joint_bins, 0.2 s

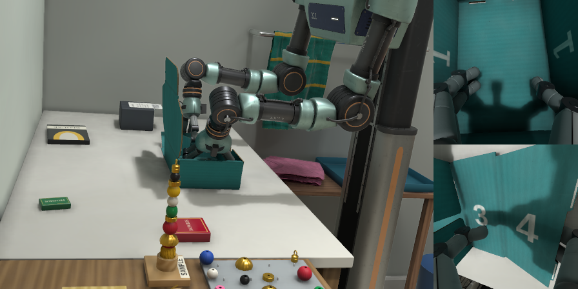R joints 0 4 96 23 -95 93, 420 -181 815, 1 33 -94, -1 -94 -33, 46, tips 0 -32 130, 12 31 131, -12 31 130. L joints 2 -8 91 23 -92 -6, 427 66 822, 0 -52 -86, -99 11 -7, 76, tips 0 47 145, 12 -46 146, -12 -46 147. Torso joints 804. Base. Camera 759 1385 1270, -25 -93 -27, -97 23 11

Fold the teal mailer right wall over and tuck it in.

128 130 137 137 121 132 93 128 128 128 128 128 128 128 128 128 128 128 128 128 128 128 124 128 128 128 128 128 128 128 128 128 128 128 128 128
